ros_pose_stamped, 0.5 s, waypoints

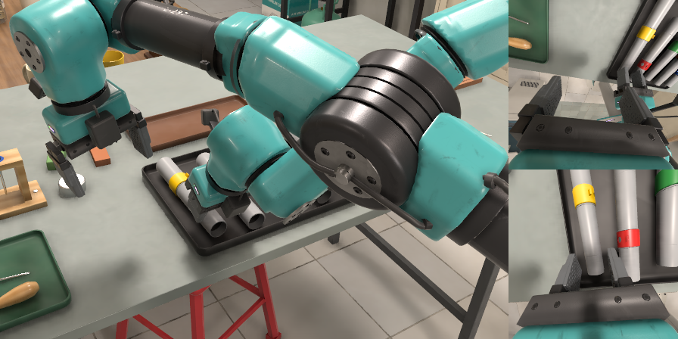R 739 143 57, 48 -18 -86, -36 -93 0, 45. L 807 276 172, -8 -17 -98, -25 -95 19, 94. Camera 276 678 616, 48 -66 -57, -80 -60 2
right_pose: {position: {x: 0.7394, y: 0.1433, z: 0.0567}, orientation: {x: 0.947, y: -0.176, z: 0.264, w: 0.048}}
right_gripper: {position: 0.0447}
left_pose: {position: {x: 0.8068, y: 0.2757, z: 0.1725}, orientation: {x: 0.987, y: -0.127, z: -0.030, w: 0.091}}
left_gripper: {position: 0.0940}

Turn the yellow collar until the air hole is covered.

right_pose: {position: {x: 0.6968, y: 0.1268, z: 0.1324}, orientation: {x: 0.947, y: -0.176, z: 0.264, w: 0.048}}
right_gripper: {position: 0.0940}
left_pose: {position: {x: 0.8069, y: 0.2756, z: 0.1725}, orientation: {x: 0.987, y: -0.127, z: -0.030, w: 0.091}}
